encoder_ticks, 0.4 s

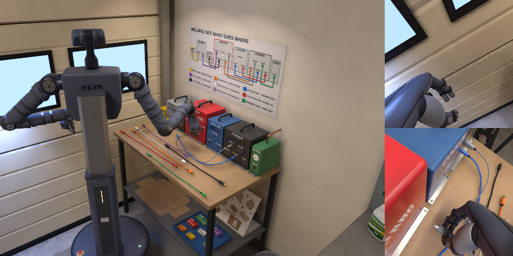R joints -14 27 45 97 16 -103 115, 262 -615 939, 43 9 -90, -79 -44 -42, 11, tips 14 35 124, 23 60 125, 6 60 125, -10 43 56, -22 42 51. L joints -5 53 -61 143 -24 -92 104, 289 201 986, 16 -11 -98, -86 -50 -9, 23, tips 15 -27 125, 24 -66 126, 7 -66 125, -10 -40 66, -22 -40 59. Torso joints 883. Base. Camera -1672 -212 1938, 88 -18 -44, -18 -98 3
1890,2351,2559,3147,2226,874,3360,11,14,35,124,23,60,125,6,60,125,-10,43,56,-22,42,51,1996,2650,1355,3679,1769,996,3230,23,15,-27,125,24,-66,126,7,-66,125,-10,-40,66,-22,-40,59,883,0,0,2048

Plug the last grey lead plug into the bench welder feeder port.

1931,2397,2555,3065,2234,891,3333,0,16,52,118,22,51,122,5,53,121,-10,43,55,-21,41,52,1997,2649,1355,3679,1770,995,3229,24,15,-28,125,24,-66,126,7,-66,125,-10,-40,66,-22,-40,60,883,0,0,2048
